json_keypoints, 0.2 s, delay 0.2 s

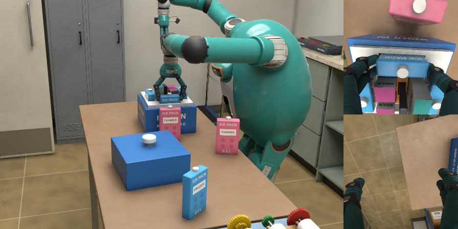R 371 -400 1096, 0 0 -100, 0 100 0, 126, tips 0 -75 146, 12 74 147, -12 74 147. L 389 54 958, 1 0 -100, 99 11 1, 78, tips 0 51 145, 12 -45 146, -12 -45 146. Base. Camera 597 1744 1504, -12 -93 -34, -99 12 1
{"right": {"points": [371.4, -399.6, 1216.4, 371.1, -472.8, 1096.5, 371.3, -326.7, 1096.2], "thumb": [0.0, -74.9, 145.6], "index": [11.5, 73.7, 146.7], "middle": [-11.5, 73.7, 146.7]}, "left": {"points": [388.5, 53.7, 1077.9, 438.1, 58.9, 958.2, 340.2, 48.3, 957.6], "thumb": [0.0, 50.8, 145.3], "index": [11.5, -44.8, 146.5], "middle": [-11.5, -44.7, 146.5]}, "base": [0.0, 0.0, 0.000]}

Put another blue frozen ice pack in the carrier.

{"right": {"points": [371.2, -399.6, 1216.3, 370.9, -472.9, 1096.4, 371.1, -326.8, 1096.2]}, "left": {"points": [388.2, 53.9, 1087.5, 440.4, 59.3, 967.8, 337.7, 48.1, 967.2], "thumb": [0.0, 54.3, 145.2], "index": [11.5, -47.9, 146.6], "middle": [-11.5, -47.8, 146.6]}}
